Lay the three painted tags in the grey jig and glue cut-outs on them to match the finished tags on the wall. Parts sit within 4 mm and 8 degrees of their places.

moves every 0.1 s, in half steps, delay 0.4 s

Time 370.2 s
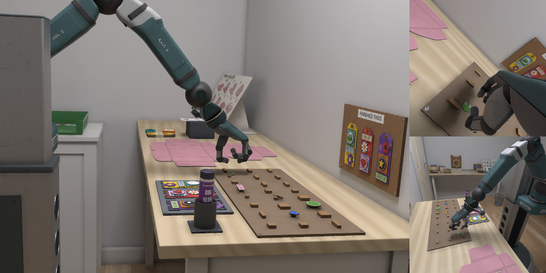C510 R521573583500600500598500519013t517527607i517567608m506543574e432458561

R500528500496494499500
R500524500
R500520500
R500514500
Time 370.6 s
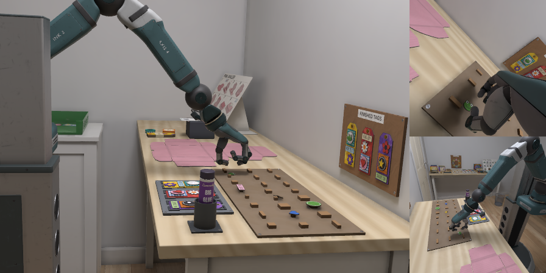C510 R521576583500600499598500521013t517527607i517567608m506543574e433459562

R500508500
hold
hold
Rt500505500i500495500
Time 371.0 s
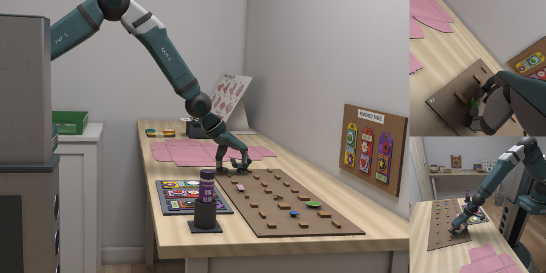C510 R521581583501600497597500524013t517527607i517567608m506543574e436462562

hold
hold
R500502500i501495501
hold
Rt500502500i500496500
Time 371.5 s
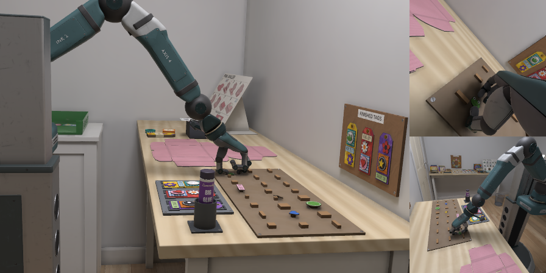C510 R521582583501600497597500524012t517527607i517566607m506543574e436463562

Rt501499499i500499499
Rt501501498i500498498m500500497
hold
Rt500503499i500497500m500500497
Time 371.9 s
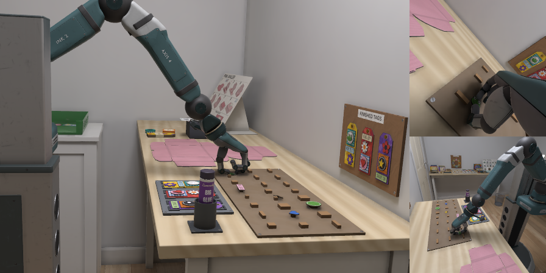C510 R521582583501600497597499524006t517531607i518561608m506543574e436463562

Rm500500497
Rm500500497
Rm500500497
hold
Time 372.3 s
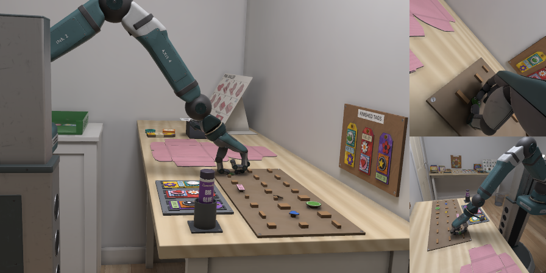C510 R521582583501600497597500524006t518531606i518560607m506543572e436463562

R498496499m500501498
R498486499
R496468499
R489456496
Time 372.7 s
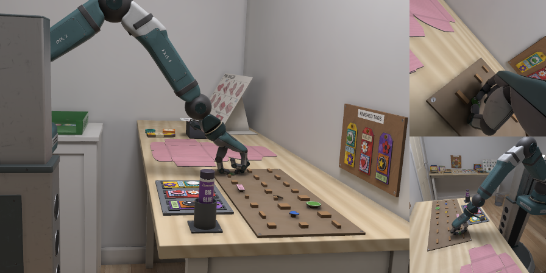C510 R521582583501600497597499524006t517531607i518560608m506543569e436463562

R466462487
R441476480
R422490475499502502500
R410500472
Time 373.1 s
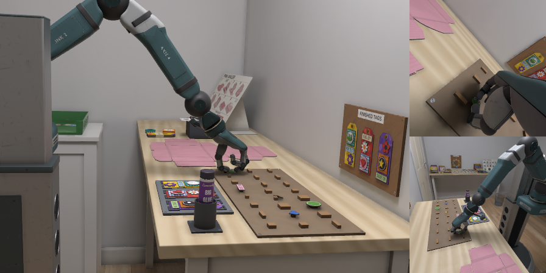C510 R521578583501600497597500524006t517532607i518561609m506544567e434461562

R412504473500502500500i501496498
R422504475500502500500
R439504479499502502500
R458502486499502502500
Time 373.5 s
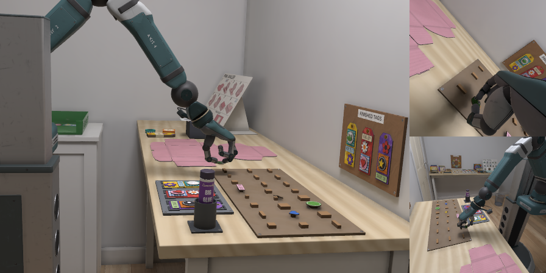C510 R509573579501600497597500523006t517532607i518561609m506544567e426452560

R479502492
R493502497
hold
hold
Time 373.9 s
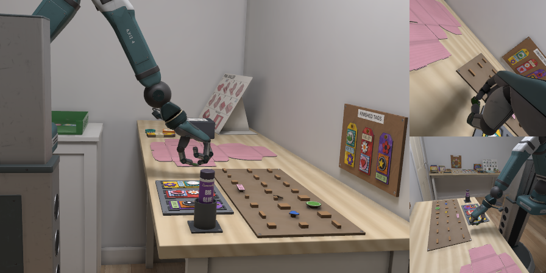C510 R492573573501600496598499522006t517532607i518560609m506544567e418446557

B499500500
B490500500
B475500500
B461500500
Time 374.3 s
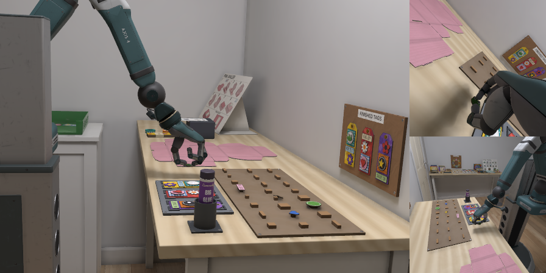C510 R489574572501600496598500521006t517532607i518560609m506544567e417445557

B455500500
B458500500
B470500500
B487500499
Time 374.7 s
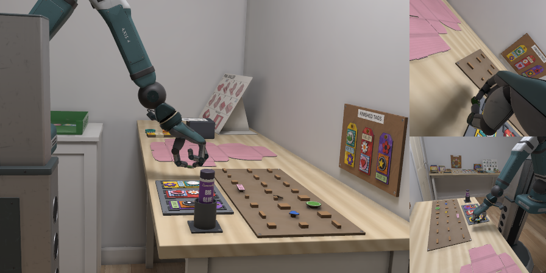C510 R490574566501600496598500521006t517532607i518560609m506544567e417445552

hold
hold
hold
hold
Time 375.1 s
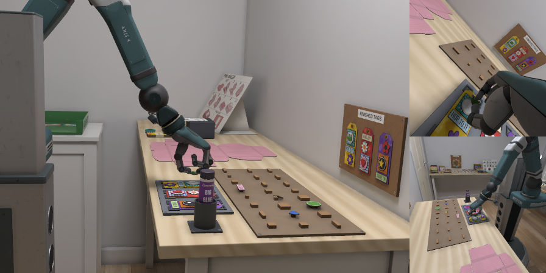C510 R493574549501600497598500521006t517532607i518560609m506544567e420445535

hold
hold
R500512500
R500524500
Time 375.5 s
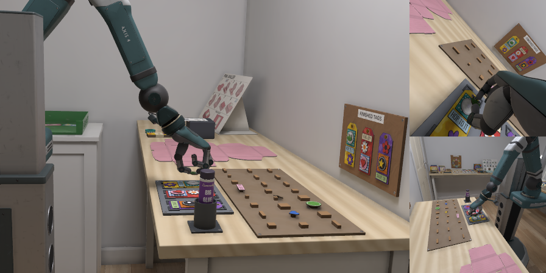C510 R493574550501600496598500521006t517532607i518560609m506544567e420445535

R500526500
R500520500
R498514499
R500508500t500501500i500497498
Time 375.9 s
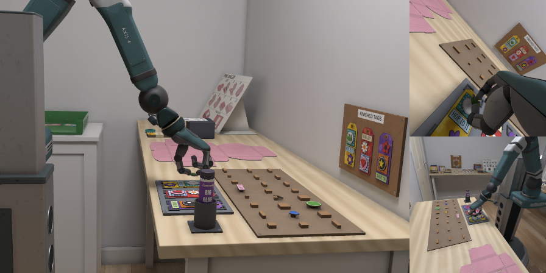C510 R493576550501600496598500521006t517532607i518560609m506544567e421446535

R500504500t500501500i500499499
Rt500499500i500501500
Rt500497500i500504500
Rt500494500i500506500
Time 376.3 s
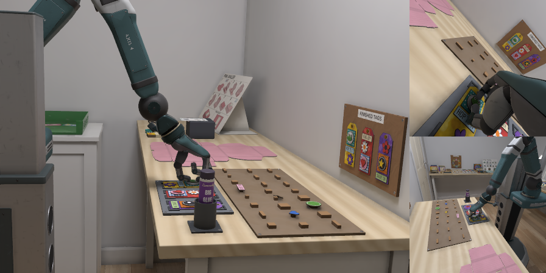C510 R493580550501600496598500521006t517532607i518560609m506544567e425448535

Rt500496500i499506500m500499503
Rm500499505
Rm500500506
Ri500500499m500500504
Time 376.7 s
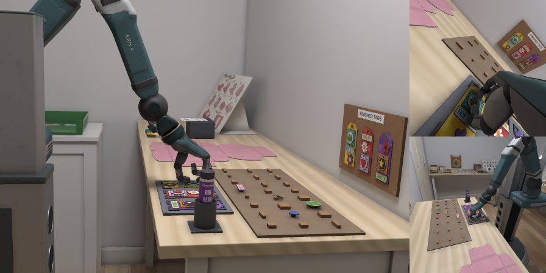C510 R493580550501600496598500521009t517530607i518563608m506544567e425449536

Rm500500503
hold
hold
R500492500
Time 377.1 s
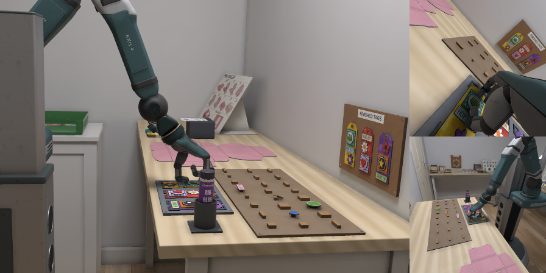C510 R493580550501600496598500521014t517526607i517567608m506544572e425449536

R502482501t499494499i499506500
R508470495t499493500i499507500
R520462486499504502500t499494500i499506500
R545472472500510504500
R570488456500514504500
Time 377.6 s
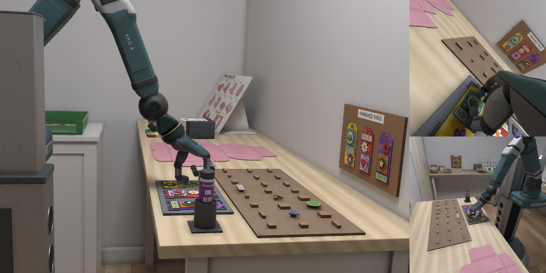C510 R493579550501600496598500521014t517526607i517567607m506543574e425448535

R587498445502516505500
R591502440502518505500
R591502440502516507500
R591502440502514505500
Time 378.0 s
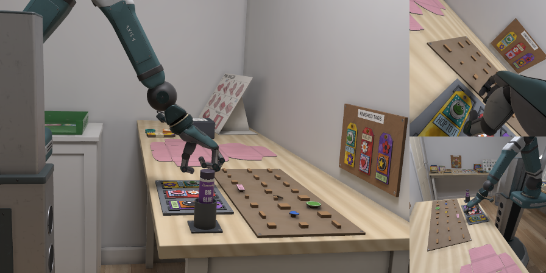C510 R500573546499600497599502516024t516520607i516574608m506543574e422446534

R588500441500514504500
R583500446500512504500
R564500456501510503500
R544502469502508501500
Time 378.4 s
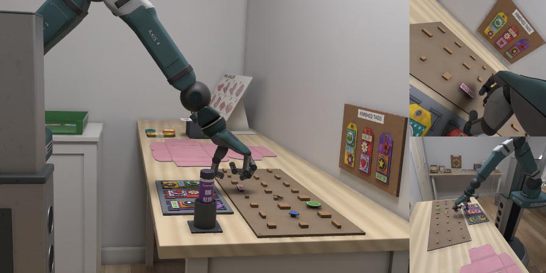C510 R520573534493600498600507504024t516519607i516574608m506543574e432454529

R523500485
hold
hold
R499500497
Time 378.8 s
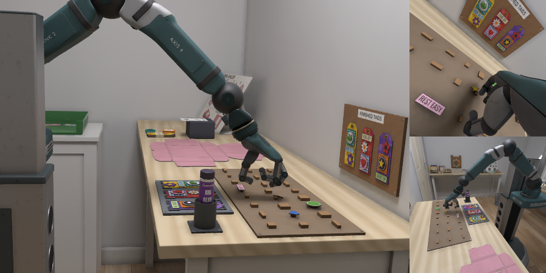C510 R535573524489599500599511495024t516519607i516574608m506543574e441463525

hold
hold
R497514501
R498526499
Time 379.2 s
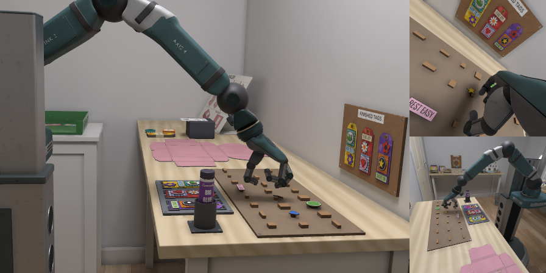C510 R537573522490599501599510495024t516519607i516574608m506543574e443465524

R498526499
R500516500500500500500
R500510500
R500508500
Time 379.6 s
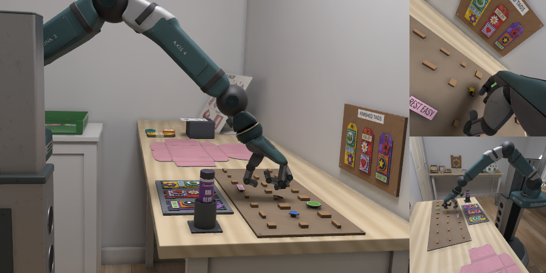C510 R537575522490599501599510495024t516519607i516574608m506543574e443466524

R502506505500498500500
R507502511
R508500512500498500500
R508500512500498500500
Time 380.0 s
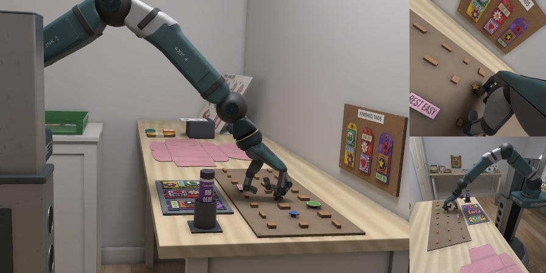C510 R537579522490599501599510495024t516519607i516574608m506543574e445468524

R508500512500498500500
R508498512500498500500
R505494508
R501490503
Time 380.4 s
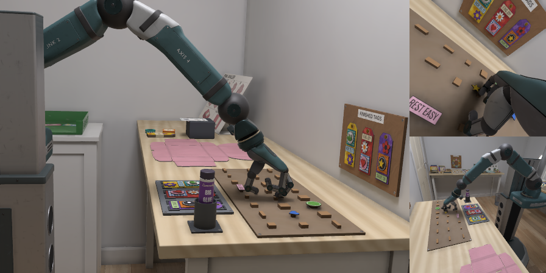C510 R538579524489599500599511496024t516519607i516574607m506543574e446469524

R501482498
R502478494
R504478491499502502500
R505482487500502504500
